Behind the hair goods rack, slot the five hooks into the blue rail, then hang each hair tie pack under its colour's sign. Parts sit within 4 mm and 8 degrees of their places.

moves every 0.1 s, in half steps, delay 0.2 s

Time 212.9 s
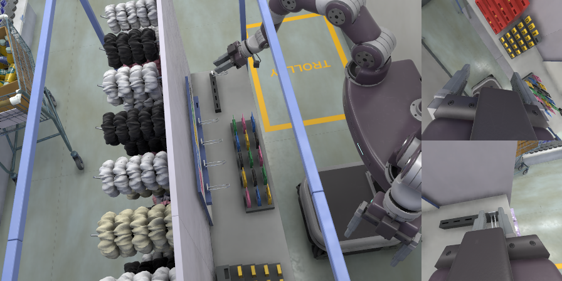C559 R470795509414550489487500599029e543704498 L564717303476592469421500561094e619647373

hold
R501496496
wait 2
R500498498
hold
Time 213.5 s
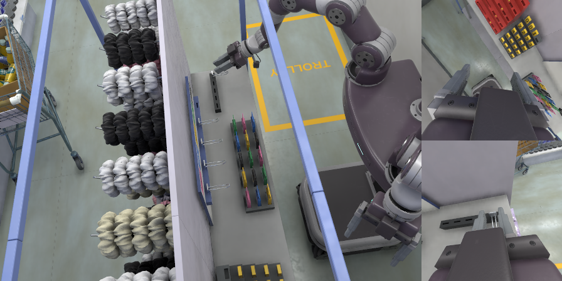C559 R469794509414550489487500599029e543703497 L564717303476592469421500561094e619647373

hold
R494508499
R488520498
R484526497
R482526497
R489520496
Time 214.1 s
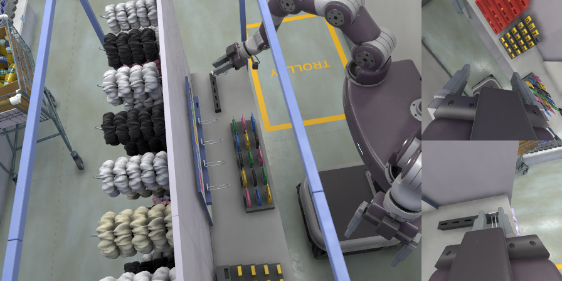C559 R467798509414550489487500599029e541707497 L564717303476592469421500561094e619647373

R494512497
hold
hold
R502498500500500500483
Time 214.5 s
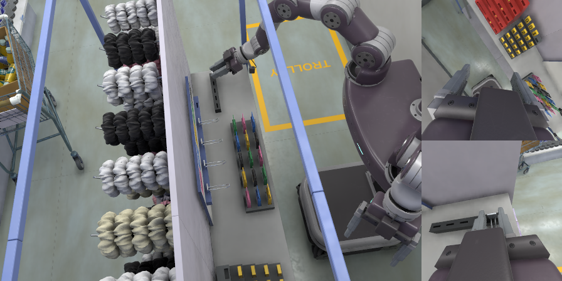C559 R465802508414550489487500599029e540711497 L564717303476592469421500561094e619647373

hold
hold
hold
R500496498
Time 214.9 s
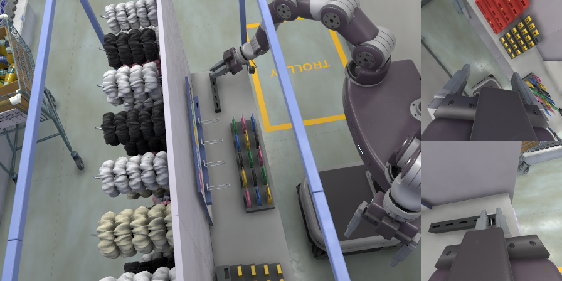C559 R465802508414550489487500599020e540711497 L564717303476592469421500561094e619647373

R500484498
R502468500
R502452498
R501438496
R500420488
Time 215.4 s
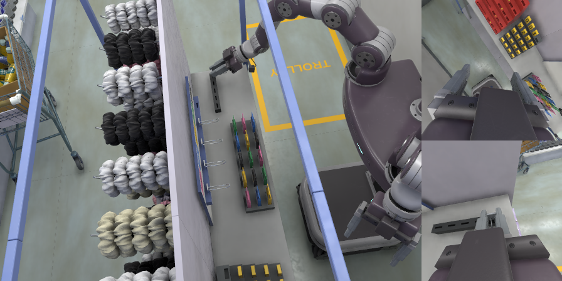C559 R465798508414550489487500599020e541706496 L564717303476592469421500561094e619647373

R500408478
R499406459
R499412441
R498428424
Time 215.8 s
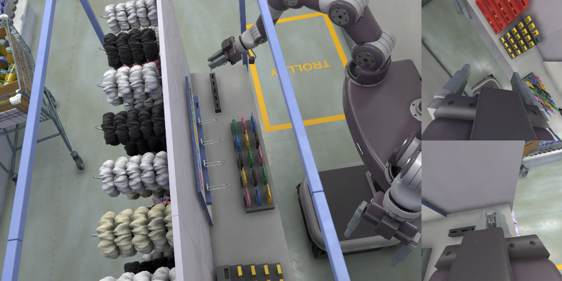C559 R465780505414550489488500599020e545690490 L564717303477592469421500561094e619647373

R498442412
R497452406
R498458402
R498462400
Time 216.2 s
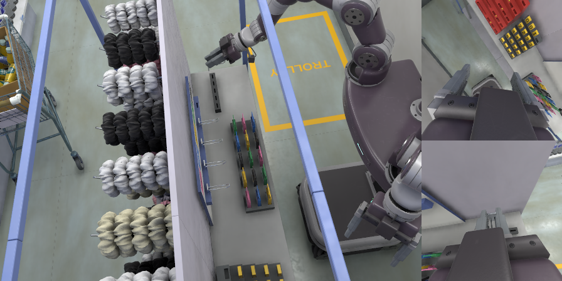C559 R464766488414550489488500599020e549677477 L564717303477592469421500561094e619647373

R498462402
R498460402
R498462402
R495466407
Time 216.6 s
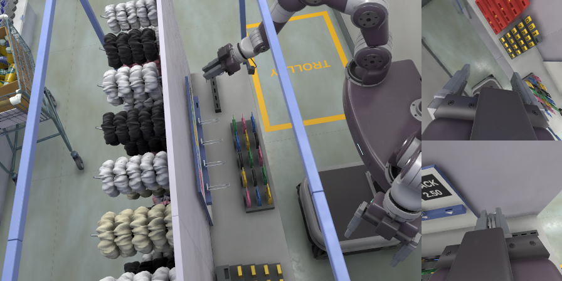C559 R463757466414550489488500599020e552671463 L564717303477592469421500561094e619647373

R489474417
R482486432
R479494449
R483500468
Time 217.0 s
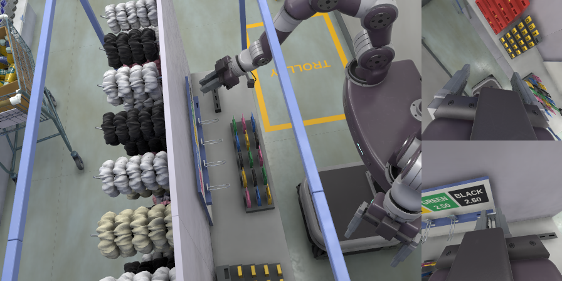C559 R461751447414550489488500599020e554669453 L564717303476592469421500561094e619647373

R489500482
R496498491
hold
R502498502
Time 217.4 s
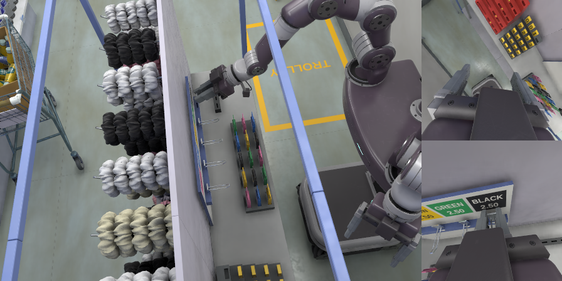C559 R457751440414550489487500599020e553670451 L564717303476592469421500561094e619647373

hold
hold
R500502502
R498506502
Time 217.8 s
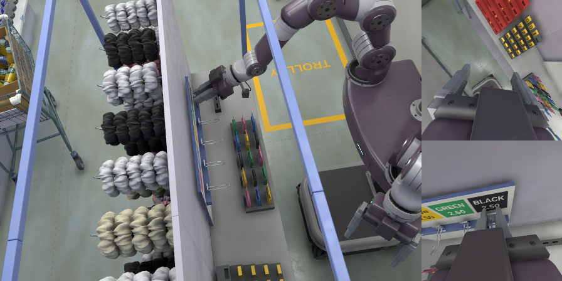C559 R457751440414550489487500599020e552670451 L564717303476592469421500561094e619647373

R498508502
R500508500
R502508500
R502510500
